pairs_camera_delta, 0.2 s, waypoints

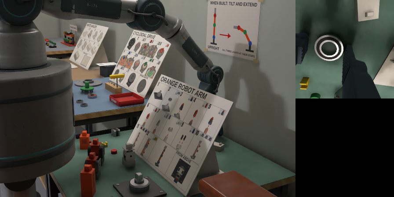R 218 147 1491, -7 97 25, -90 4 -43, 67. Base. Camera 567, 0 -96 -27

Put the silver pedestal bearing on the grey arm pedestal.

position x=+1 y=+6 z=+2 rotation rx=+0.5 ry=-2.1 rz=-0.5 | base forward=+0 left=+0 turn_left=+0.0
